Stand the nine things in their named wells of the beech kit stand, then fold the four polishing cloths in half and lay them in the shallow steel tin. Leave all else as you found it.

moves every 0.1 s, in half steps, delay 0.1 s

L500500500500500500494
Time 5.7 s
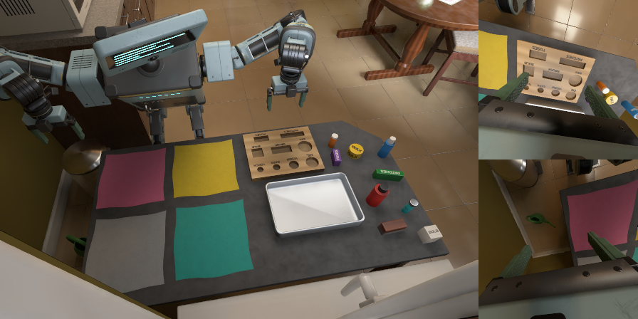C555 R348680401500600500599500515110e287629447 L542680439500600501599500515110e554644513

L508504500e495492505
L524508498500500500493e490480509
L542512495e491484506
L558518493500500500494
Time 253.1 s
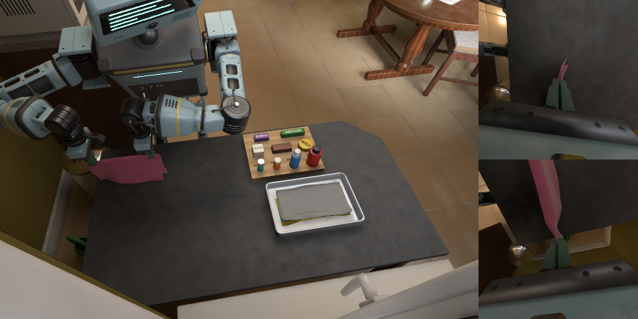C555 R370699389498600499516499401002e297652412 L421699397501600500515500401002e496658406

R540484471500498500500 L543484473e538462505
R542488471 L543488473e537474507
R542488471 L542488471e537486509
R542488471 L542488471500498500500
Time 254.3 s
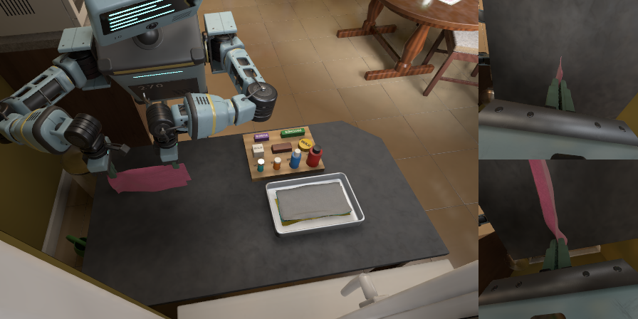C555 R397689370498600499518500402002e325648390 L448689379501600500518500402002e516648411

R537490474 L537488474
R530490478 L530490480500498498500
R521492484 L521494486
R511496493 L511498493
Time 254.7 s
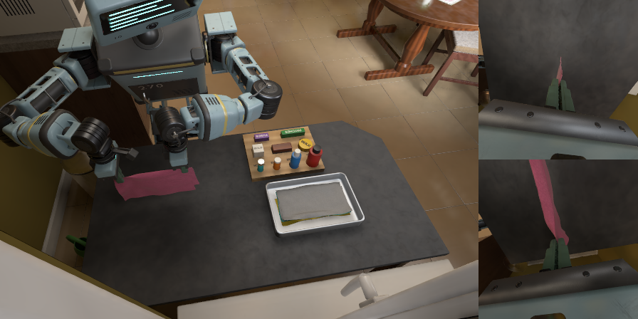C555 R405687364498600499519499402002e333647387 L456687373501600500518500402002e520647413

hold
L500500500
hold
hold
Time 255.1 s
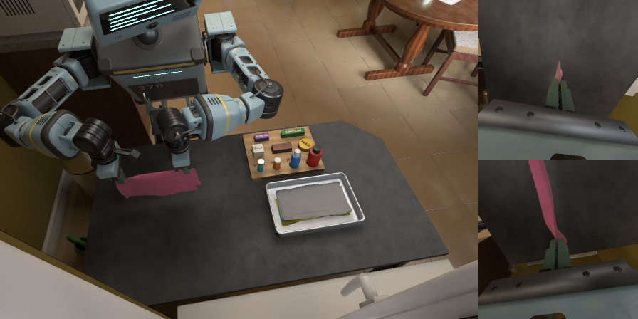C555 R406687363498600499519499402002e334647386 L458686372502600500519500402002e520647413

hold
B500501500
B500503500
B501506500
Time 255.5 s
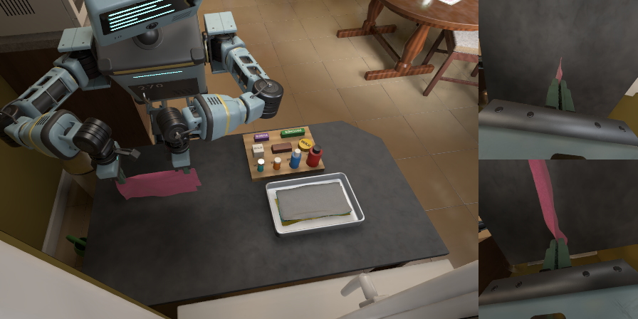C555 R406687363498600499519499402002e334647386 L458686372502600500519500402002e520647413

R502500500 L502500500500500502500 B501509500
B501512499
B501515499
B502517499
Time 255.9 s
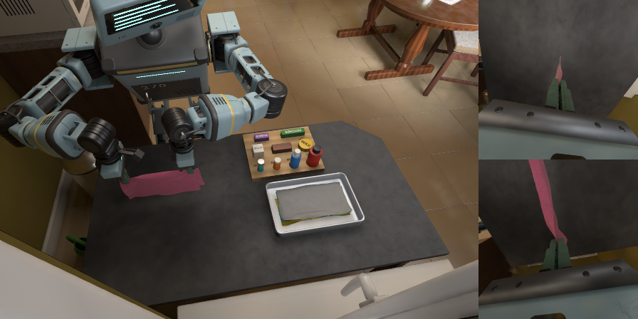C555 R410687363498600499518499402002e338647387 L461686373501600500518500402002e524647413

B502519500
B502521500
B502524499
B503526499
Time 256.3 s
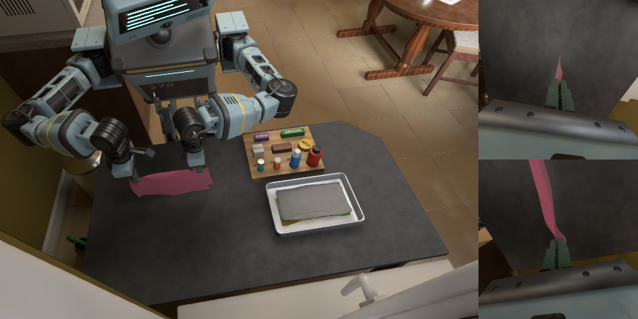C555 R418687364498600499518499402002e346647388 L469686373501600500518500402002e532647414

B503528499
B503529499
B503531499
B503533499
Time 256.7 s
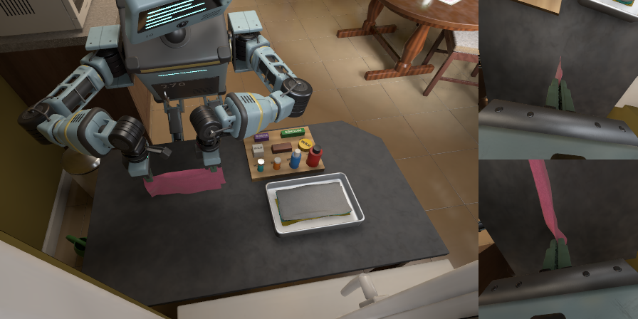C555 R429687365498600499518499402002e358647389 L481686374501600500518500402002e544647415

B504535499
B504536498
B504537498
B504538499
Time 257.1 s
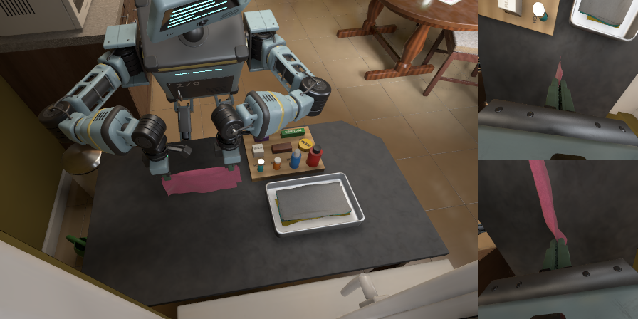C555 R444687366498600499518499402002e372647390 L495686375501600500518500402002e558647415

B504538499
B504539499
B504540498
B504540498
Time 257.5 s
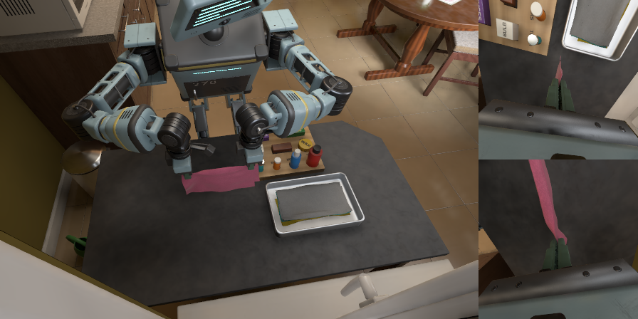C555 R460687367498600499517499402002e388647392 L511686376501600500517500402002e575647416

B504540499
B504540499
B504540499
B504540498
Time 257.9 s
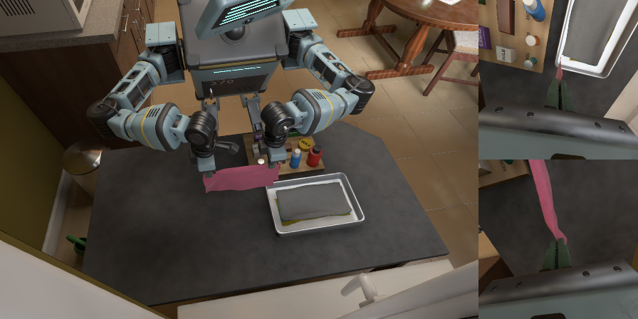C555 R477687369498600499517499401002e405647393 L528686377501600500517500401002e592647417

B504539498
B503538499
B503537499
B504536499
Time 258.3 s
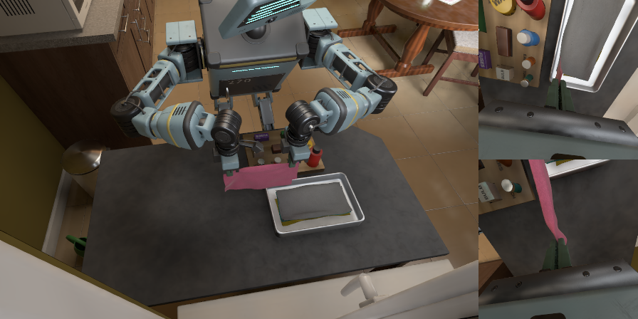C555 R494687370498600499516499401002e422647395 L545686378501600500516500401002e609647418

B504535499
B503533499
B503532499
B503530499
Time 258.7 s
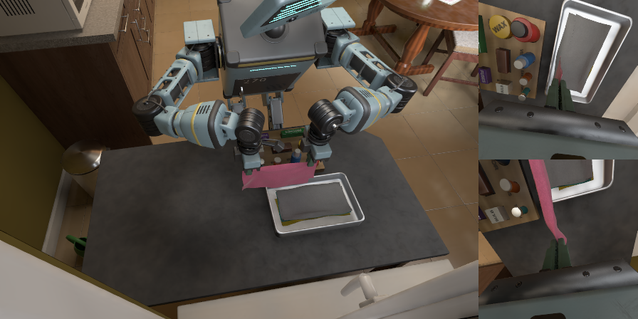C555 R508687371498600499516499401002e437647396 L560686379501600500516500401002e624647418

B503528499
B503526499
B503524499
B502522499
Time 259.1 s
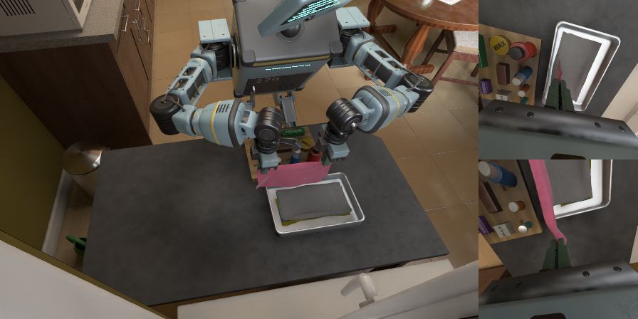C555 R520687372498600499516499401002e449647397 L572686380501600500516500401002e636647419

B502520499
B502518499
B501515499
B501512500
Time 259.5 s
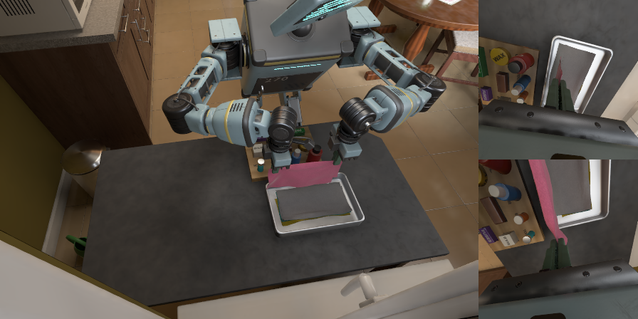C555 R529687372498600499516499401002e458647398 L580686380501600500515500401002e645647419

B501510500
B501507500
B500505500
hold
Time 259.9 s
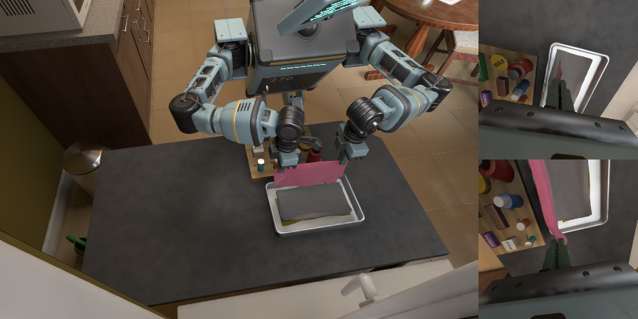C555 R533687373498600499515499401002e462647398 L585686380501600500515500401002e649647419

hold
hold
hold
hold
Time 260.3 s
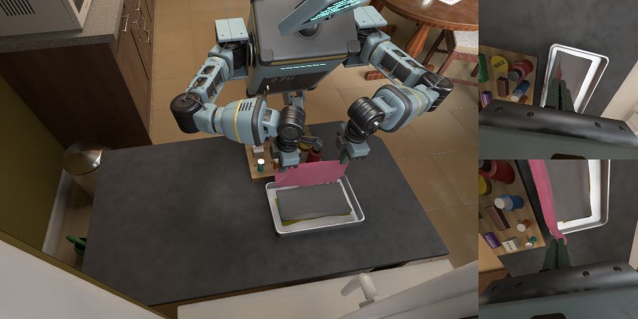C555 R534687373498600499515499401002e463647398 L585686381501600500515500401002e649647419

hold
hold
hold
R503506503 L503506503
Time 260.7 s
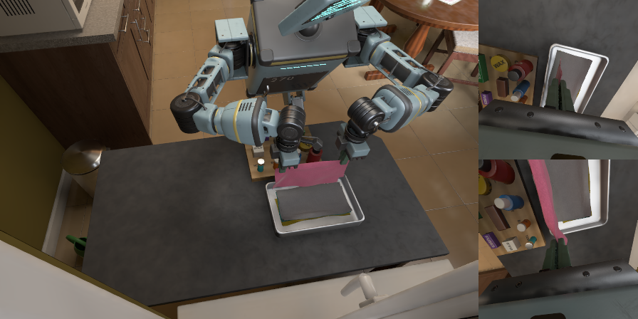C555 R534687373498600499515499401002e463647398 L585686380501600500515500401002e649647419

R506512507 L506512509
R511520510 L509520512
R514526513 L512526514
R514530513 L514530515
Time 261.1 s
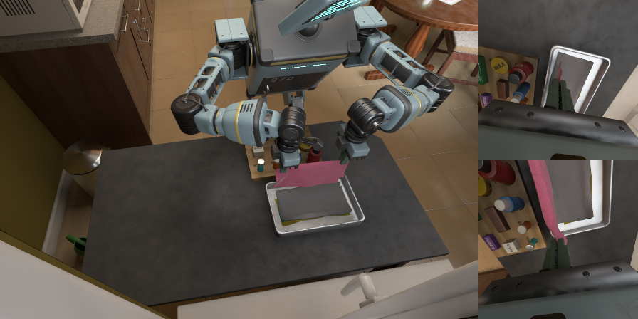C555 R535689374498600499515499401002e463648398 L586689382501600500515500401002e651648420

R513534509 L512532514
R508534500 L507534504
R503532489 L504534493
R503526479 L505528478
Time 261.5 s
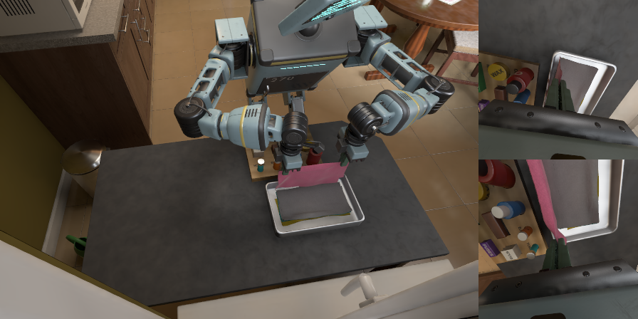C555 R538696376498600499516499401002e465652398 L589696384501600500516500401002e654653422

R505522472 L505522472
R506522467 L506522467
R505524470 L506522467498500500500
R503526472 L505524472
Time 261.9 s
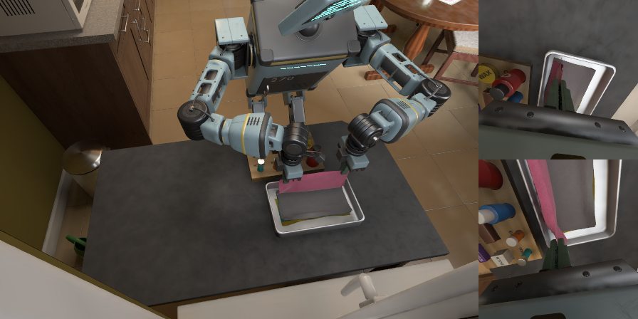C555 R539701370498600499516499401002e467654397 L590701379501600501516500401002e653655421

R503526472 L504526474
R506526474 L504528474
R504528474 L504528474
R504530474 L506528474
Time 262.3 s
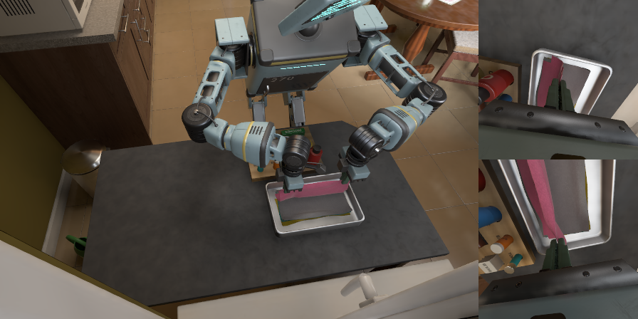C555 R540707364498600499516499401002e470657397 L591707373501600500516500401002e651658420

R504528476 L504528474
R504528476 L504528474e486504495
R504528474 L506528474
R504528474 L505526472
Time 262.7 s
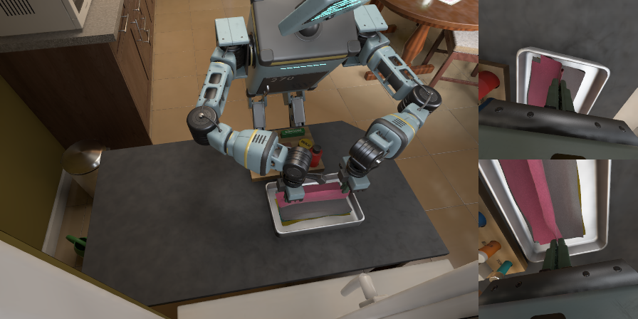C555 R540713359498600499516499401002e473659396 L592713367501600501516500401002e648660419

R504528474 L504530474
R504528474 L504528474
R504528474 L504528476
R504526474 L504524474
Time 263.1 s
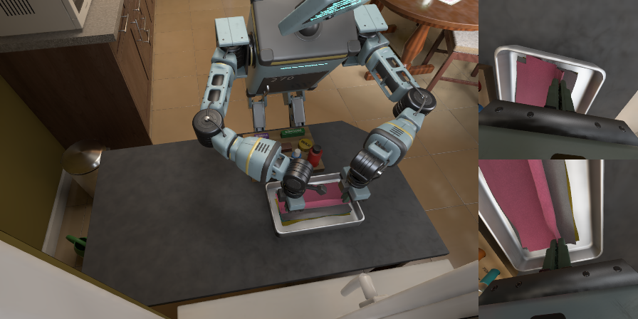C555 R541719353498600499516499401002e477662396 L593719361501600500516500401002e644662418

R504522476 L506522474
R503516479 L505516478
R504510484 L504510484
R502506491 L502504491
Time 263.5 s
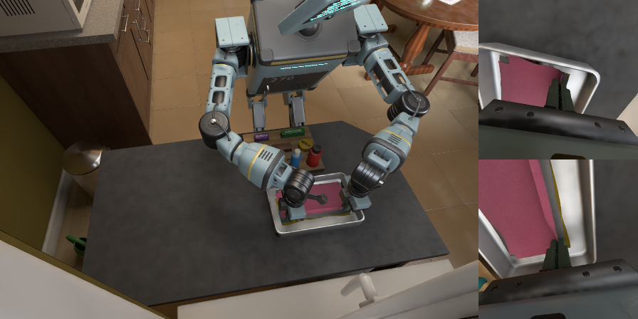C555 R542724348498600499516499401003e481664395 L594724356500600501516501401002e640664417

hold
hold
hold
R500500500500500500521 L500502500500500498521
hold
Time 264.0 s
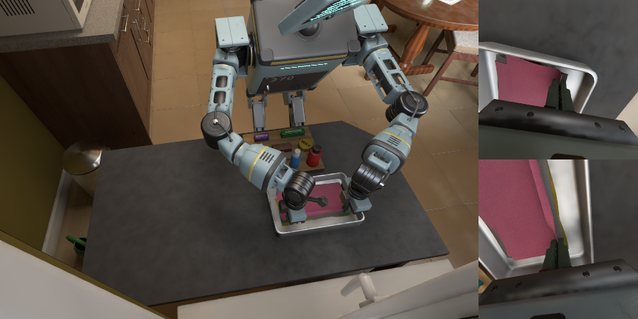C555 R542725347498600499516499401003e482664395 L594724355500600500516500401002e639664417

hold
hold
R500500500
hold
R501498498 L501496496
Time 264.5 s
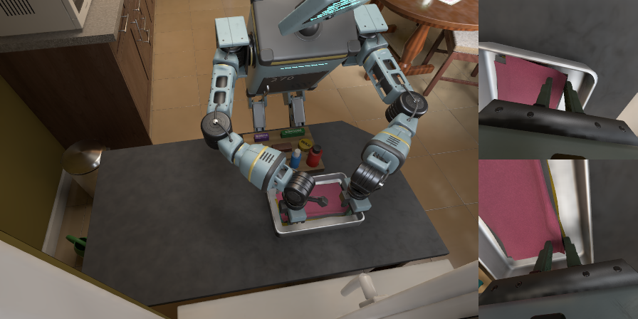C555 R542725347498600499516499401024e482664395 L594725355501600500516500401023e639664417

R502490491 L501488489
R503484487 L500482485
R502480483 L502480483
R502476485 L503476487
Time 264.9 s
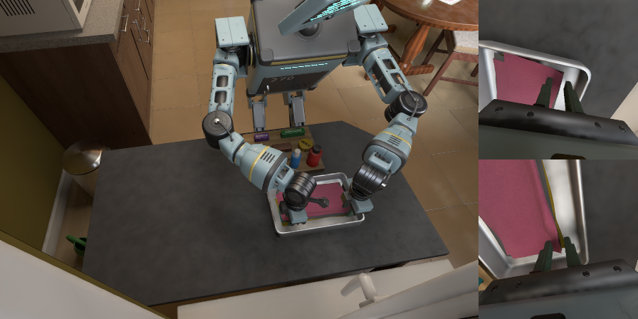C555 R543722345498600499516499401024e483663395 L594722353501600500516500401023e637663416

R502468491 L502468493
R500462498 L501464498
R500460500 L500460500
R500470500 L500470500
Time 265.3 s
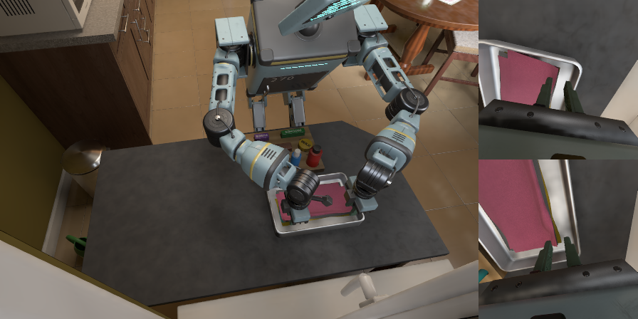C555 R543715343498600499516499401024e485660394 L594715352501600500516500401023e636660416

R500486500 L500486500
R500496500
hold
hold
R494486501 L503488503
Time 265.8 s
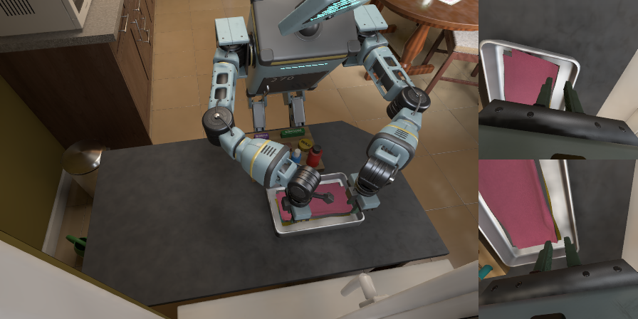C555 R543712343498600499516499401024e484658394 L594712352501600500516500401023e637658416

R489470505 L503474505e513482503
R483450506 L506458509e517474502
R478440510502498500503 L507450513500500500503e519474503
R470432514 L510442514e522472507
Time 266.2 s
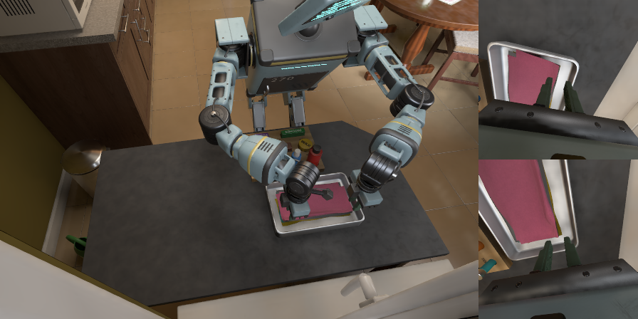C555 R541706344498600499516499401024e482655394 L595707353501600500515500401023e639655416

R462436520500498500515 L513442519500502502513
R450448529 L520448528
R441466538500500500512 L522456538500500500512
R439478542 L526466547
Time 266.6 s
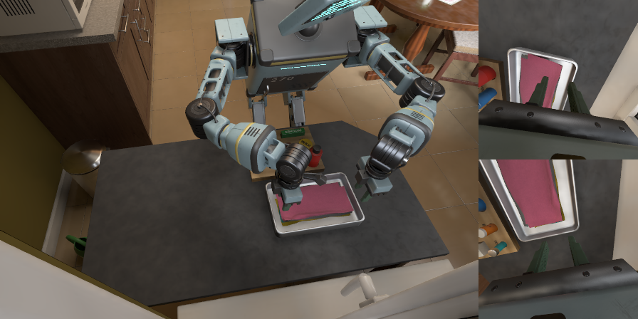C555 R532693349498600499517499401039e472649396 L598695357500600500515500401038e645650418

R435484543502500500512 L530478552500500500512
R435488543 L532484554
R435488545500500500511e428494535 L533488556502500501512
R433488546e429490539 L533488556
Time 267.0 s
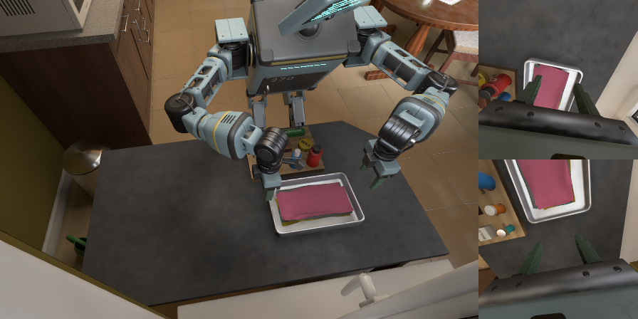C555 R519689358499600499517499401063e456649401 L604689368501600499515499401063e657649423

R433486546500500502512 L533488556502500500512
R435488545 L533488556
R435486543502500500512 L532486554502500500512
R435488543 L532486554e545492538
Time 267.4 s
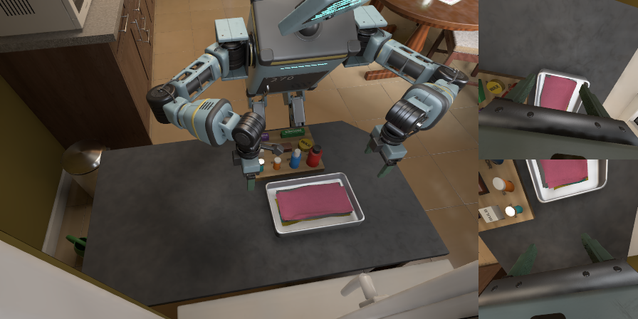C555 R504686368498600498517499401087e441647410 L612686380501600499515499401087e668648430

R435488543500500502511 L532486554500500502511e543490541
R439488542 L532488552
R442488540 L529488548
R453492533 L522492540
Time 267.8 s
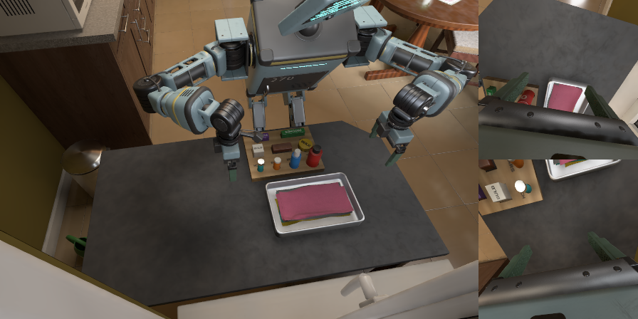C555 R491684378498600499517499401110e429647421 L619683391500600499515499401110e677647439

R467494523 L516494529
R484498510 L510496514
R495500503
R500500500
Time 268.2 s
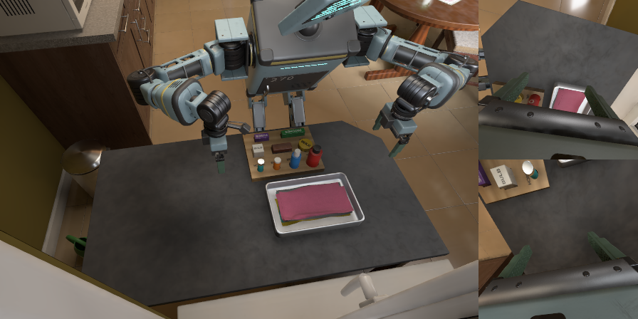C555 R483682383498600499517499401110e423646429 L623682398500600499515499401110e681647444

hold
hold
hold
hold
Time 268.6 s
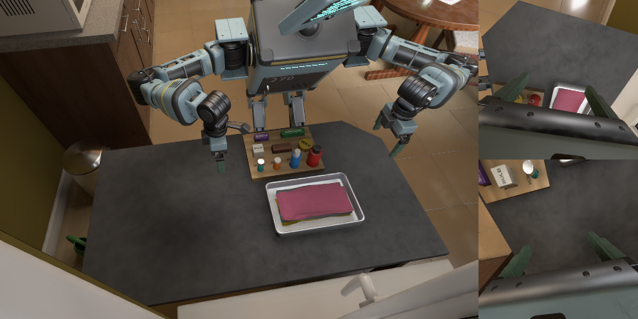C555 R483682383498600499517500401110e423646429 L623682398500600499515499401110e681647444

hold
hold
hold
hold
